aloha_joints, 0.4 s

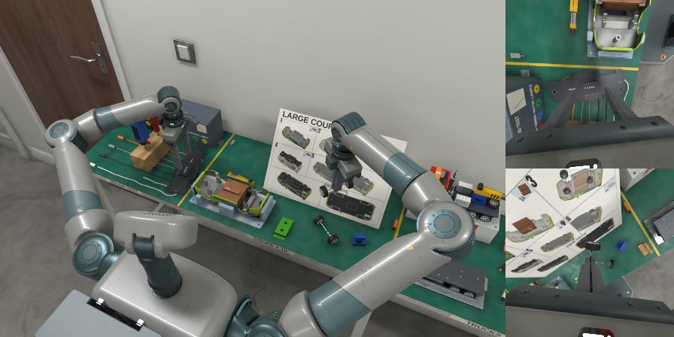R joints 129 41 -111 103 -66 84 -80, 591 -224 974, 12 4 -99, -68 -72 -11, 1. L joints 107 56 -94 104 102 -98 -30, 576 346 883, 0 0 -100, -98 -19 0, 74. Torso joints 498. Base. Camera -214 -372 1880, 61 33 -72, 44 -90 -4
[1.873, 0.969, -1.637, 1.810, 1.777, -1.704, -0.530, 0.58, 2.246, 0.717, -1.937, 1.794, -1.148, 1.468, -1.393, 0.01, 0.498, 0.000, 0.000, 0.000]

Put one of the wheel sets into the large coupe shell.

[1.873, 0.970, -1.637, 1.811, 1.777, -1.703, -0.530, 0.58, 2.207, 0.469, -1.860, 1.763, -1.078, 1.435, -1.425, 0.00, 0.498, 0.000, 0.000, 0.000]
